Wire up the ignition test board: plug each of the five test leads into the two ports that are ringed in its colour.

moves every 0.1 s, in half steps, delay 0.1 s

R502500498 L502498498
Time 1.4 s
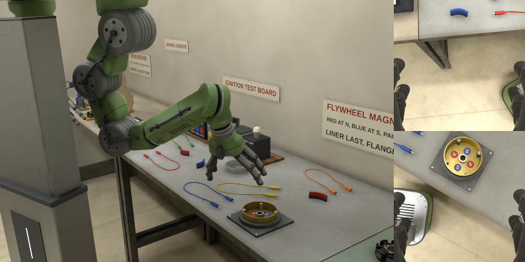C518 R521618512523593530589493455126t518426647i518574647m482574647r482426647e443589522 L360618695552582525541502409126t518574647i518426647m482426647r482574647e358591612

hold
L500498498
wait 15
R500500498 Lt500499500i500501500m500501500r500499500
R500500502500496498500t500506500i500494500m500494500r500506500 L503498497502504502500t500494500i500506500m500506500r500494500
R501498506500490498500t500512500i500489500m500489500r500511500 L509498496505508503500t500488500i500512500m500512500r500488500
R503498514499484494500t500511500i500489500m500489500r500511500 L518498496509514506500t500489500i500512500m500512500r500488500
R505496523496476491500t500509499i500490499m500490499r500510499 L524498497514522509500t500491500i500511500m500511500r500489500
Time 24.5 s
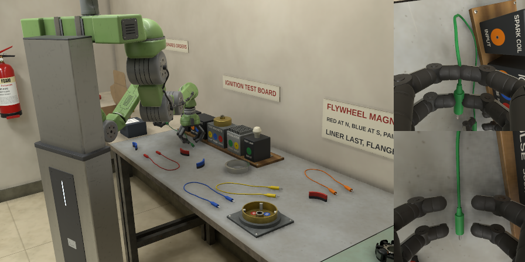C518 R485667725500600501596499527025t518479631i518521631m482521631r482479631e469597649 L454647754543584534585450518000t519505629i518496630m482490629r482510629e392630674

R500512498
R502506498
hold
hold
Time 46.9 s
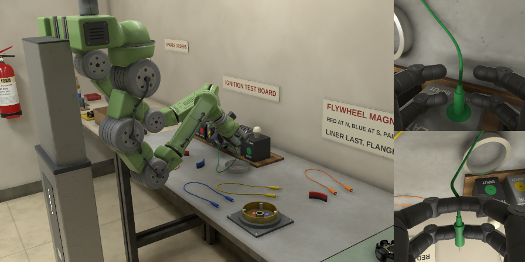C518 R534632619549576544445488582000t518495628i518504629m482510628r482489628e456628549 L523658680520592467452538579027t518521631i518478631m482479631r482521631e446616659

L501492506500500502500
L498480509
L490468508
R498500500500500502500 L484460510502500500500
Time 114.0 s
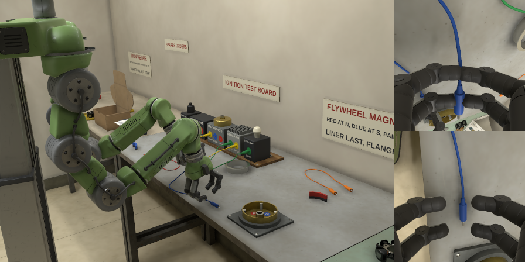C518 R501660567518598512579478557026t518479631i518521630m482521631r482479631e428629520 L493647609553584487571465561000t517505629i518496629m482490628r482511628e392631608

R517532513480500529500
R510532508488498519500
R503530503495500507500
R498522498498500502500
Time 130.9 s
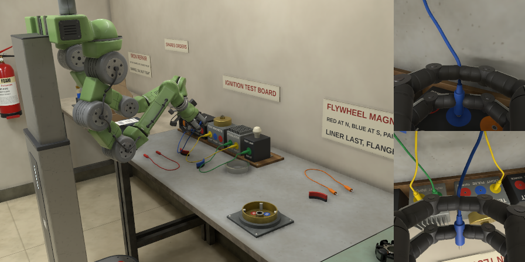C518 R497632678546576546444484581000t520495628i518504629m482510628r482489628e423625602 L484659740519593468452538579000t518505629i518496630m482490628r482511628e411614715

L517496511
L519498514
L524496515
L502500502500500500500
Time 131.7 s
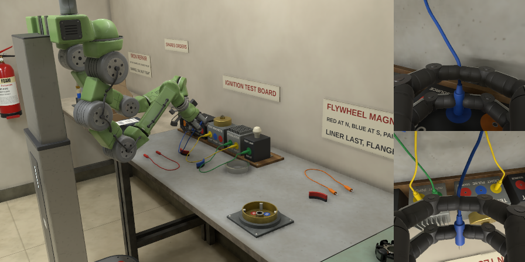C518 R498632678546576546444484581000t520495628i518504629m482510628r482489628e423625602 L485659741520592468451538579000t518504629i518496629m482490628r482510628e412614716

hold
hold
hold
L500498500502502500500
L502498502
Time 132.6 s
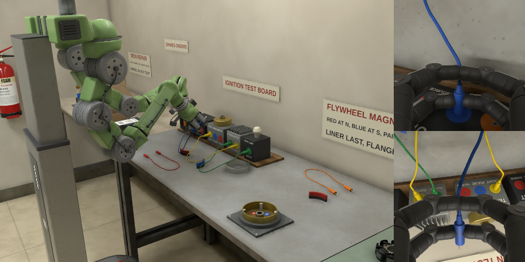C518 R497632678546575546444484581000t520495628i518504629m482510628r482489628e423625602 L485659741520593468452538579000t518504629i518496629m482490628r482510628e412614716

L502500500
L500498500
Lr500465468
hold
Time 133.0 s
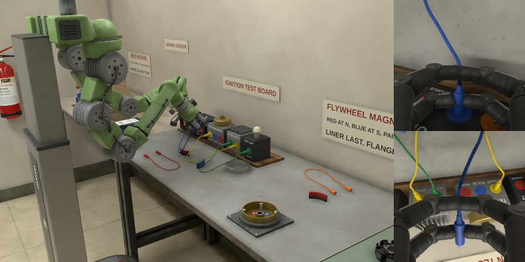C518 R498632678546576546444484581000t520495628i518504629m482510628r482489628e423625602 L485658741520593469452538579000t518504629i518496629m482490628r482511628e412614716

hold
hold
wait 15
L500498500500500500500
hold
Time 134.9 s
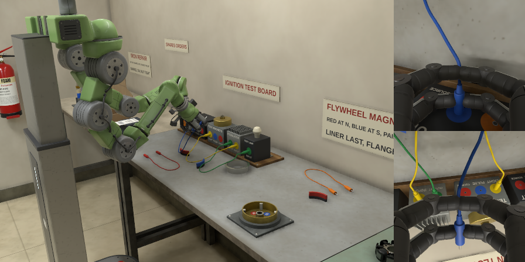C518 R498632678546576546444484581000t520495628i518504629m482510628r482489628e423625602 L485658741520593468452537579000t518504629i518496629m482490628r482511629e412614716

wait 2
Lt501478480i500534465m500534469r500466469
Lt501486488i500524478m500525481r500474481
Lt500503498i500502495m500506496r500494496
L500500498t500514502i500485501m500491502r500508502
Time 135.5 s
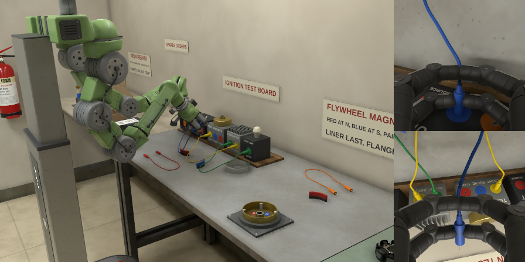C518 R498632678546576546444484581000t520495628i518504629m482510628r482489628e423625602 L485658741520593468452538579000t519505629i518496629m482490629r482511629e412614716

Lt500515503i500482502m500489502r500510502
Lt500514502i500482502m500489502r500511502
Lt500505501i500492501m500494501r500506501
Lt499500500i500499500m500499500r500501500
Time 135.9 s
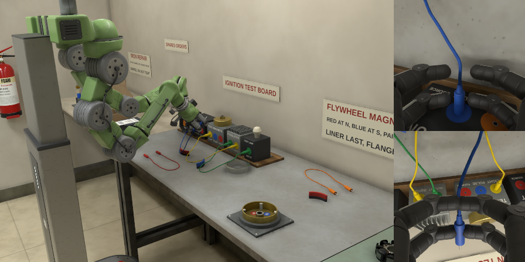C518 R498632678546576546444484581000t520495628i518504629m482510628r482489628e423625602 L486659741520593468452537579024t519520631i518481630m482481630r482519630e412614716

L498496498t500498500m500501500
L498494502
L497488505
L493476506
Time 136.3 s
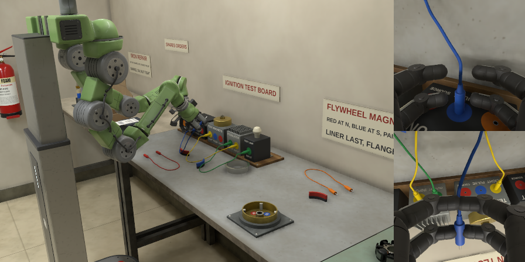C518 R498632678546576546444484581000t520495628i518504629m482510628r482489628e423625602 L486658741520593468452538579026t519520631i518479630m482479631r482521631e412614716

L487464507
R498502500500500502500 L483458508502500500500
R497506507497498507500 L477458509506498499500
R496522521494496518500 L467458507517494492500
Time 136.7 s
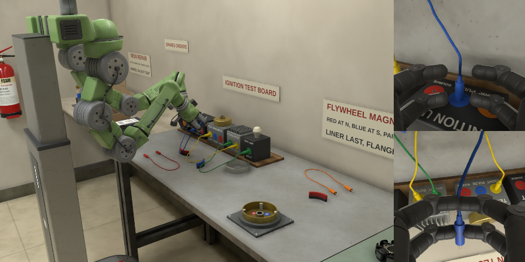C518 R498632678546576546444484581000t520495628i518504629m482510628r482489628e423625602 L484653743521593469452537579025t519520631i518480630m482480631r482521631e411613717

R495538536492494530500 L456462503526484488500
R496552548488492541500 L447462499530462486500
R497556554487490546500 L440462496527440482500
R496560558488490548500 L436464497517418476500
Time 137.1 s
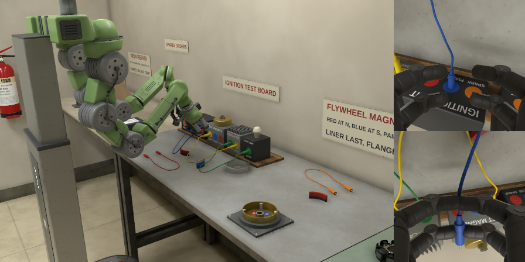C518 R497641685527586543445478580000t520495628i518504629m482510628r482489628e431623611 L475643745531594488443528577025t519520631i518480630m482480631r482521631e401619710

R498560558488490548500 L438464497509406467500
R506556556489492543500 L442466498502406461500
R511548551492494539500 L447470499495410456500
R514530538495496526500 L461478498483416457500
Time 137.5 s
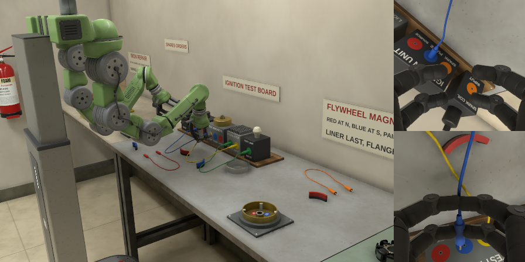C518 R496654698493593535449467579000t520495629i518504629m482510628r482489628e447617625 L463635746548585523414540532025t519520631i518480630m482480631r482521631e384630695

R515514523497498513500t498523479 L477486497473428461500
R513504512 L489494498474448473500
R507500505 L496498499480468484500
hold
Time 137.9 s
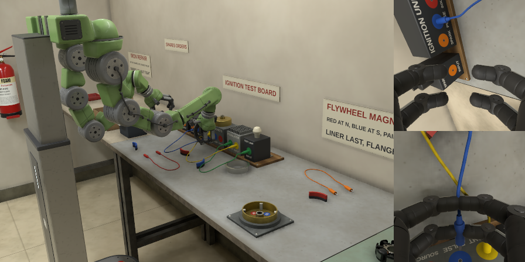C518 R499658704480593531452463579000t518495629i518504630m482510628r482489628e455612632 L457632746553576537425563480025t519520631i518480630m482480631r482521631e375633688

Rt501523479 L500500498498496498500
hold
hold
Ri500466463
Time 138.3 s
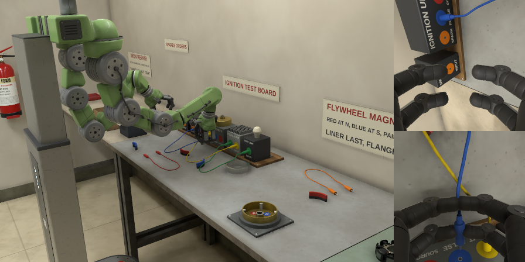C518 R499658704480593532452463579000t518495629i518505630m482510628r482489628e455612632 L457632746553576537428564472025t519520631i518480630m482480631r482521631e375633688

Rt500523478
Ri500465462r500534469
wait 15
R502498500i500465463
R504498501
R507498503
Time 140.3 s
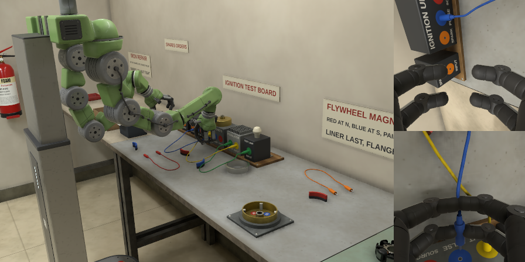C518 R499658704480593532452463579000t518495629i518504630m482510628r482490628e456612632 L457632746553576537428564472025t519520631i518480630m482480631r482521631e375633688

R509498504
R509498504
R509500504
R509498504
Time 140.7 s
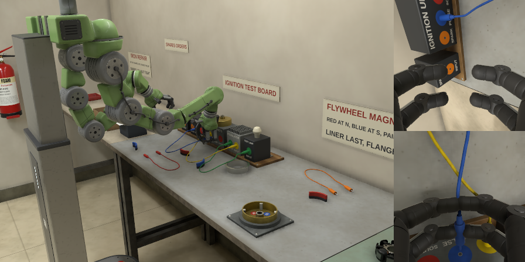C518 R501658705480593532452463579000t517495629i518504630m482510628r482490628e457611634 L457632746553576537428564472025t519520631i518480630m482480631r482521631e375633688

R509496504
R507498503
R507498503
R509500504
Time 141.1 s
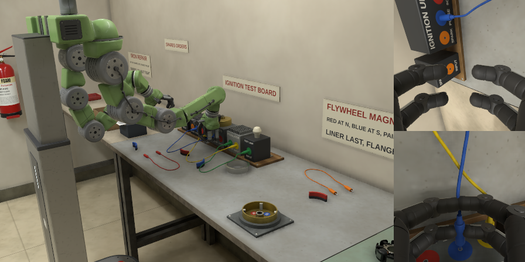C518 R503658706480593532452463579000t517495629i518504630m482510628r482490628e459610635 L457632746553576537428564472025t519520631i518480630m482480631r482521631e375633688

R509498506502500498500
R511498506
R511498506
R513498505
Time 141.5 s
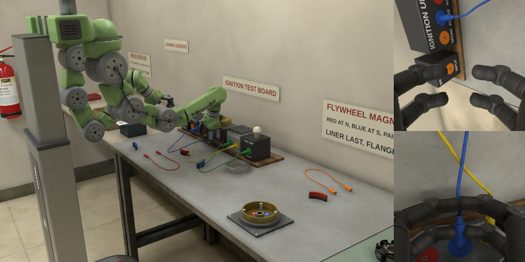C518 R505659707481593532452463579000t517495629i518504630m482510628r482490628e460609636 L457632746553576537428564472025t519520631i518480630m482480631r482521631e375633688

R516498507
R516498509
R516498509
R519498510
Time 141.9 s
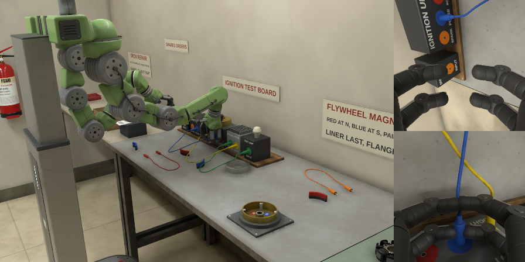C518 R506658708481593532452462579000t517495629i518504630m482510628r482490628e461608637 L457632746553576537428564472025t519520631i518480630m482480631r482521631e375633688

R523498512
R502504502500500500500
R502500502
hold
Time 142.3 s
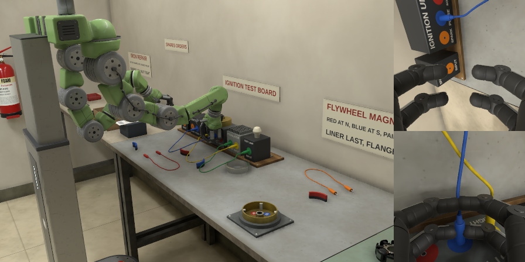C518 R506658708482593533452462579000t517495629i518504630m482510628r482490628e461608636 L456632746553576537428564472025t519520631i518480630m482480631r482521631e375633688

hold
hold
hold
R500500500500500500500
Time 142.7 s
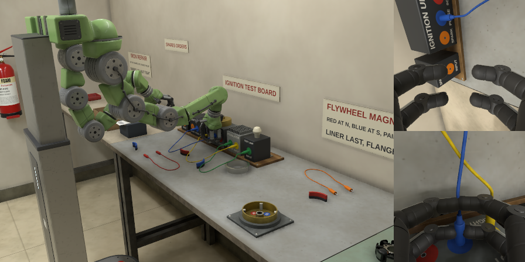C518 R506659708481593533452462579000t517495629i518504630m482510628r482490628e461608636 L457632746553576537428564472025t519520631i518480630m482480631r482521631e375633688

hold
hold
hold
hold
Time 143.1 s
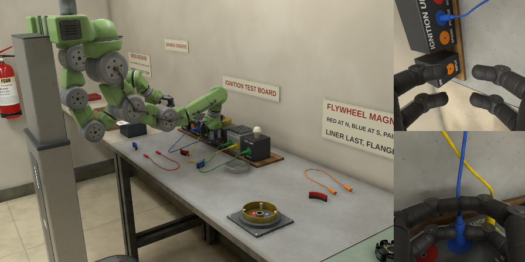C518 R506659708481593533452462579000t517495629i518504630m482510628r482490628e461609636 L457632746553576537428564472025t519520631i518480630m482480631r482521631e375633688

R498498498500500500500
hold
hold
hold
hold
